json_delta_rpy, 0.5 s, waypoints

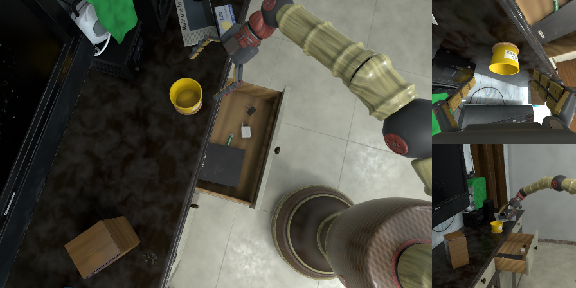R 305 -803 1075, 77 -1 -64, -8 99 -11, 132. Camera 447 -476 1890, -9 -16 -98, -87 49 0

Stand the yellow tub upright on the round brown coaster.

{"arm": {"position": {"x": -13.2, "y": -0.5, "z": 26.9}, "rotation": {"roll": 0.1, "pitch": 0.0, "yaw": 0.2}}}
